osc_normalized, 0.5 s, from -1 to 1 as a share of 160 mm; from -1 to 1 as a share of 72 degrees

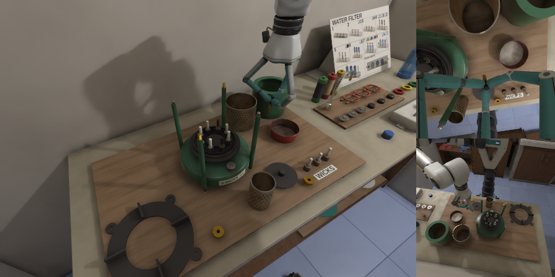R 529 -104 974, 0 0 -100, -67 -74 0, 3, tips 0 -8 167, 8 4 168, -6 4 167. Camera 182 271 1322, 65 -32 -69, -48 -88 -5

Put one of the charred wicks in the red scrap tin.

[-0.064, -0.467, -0.298, 0.000, 0.000, 0.000, 1.00, 0.000, 0.000, 0.000, 0.000, 0.000, 0.000, 0.000, 0.000, 0.000]
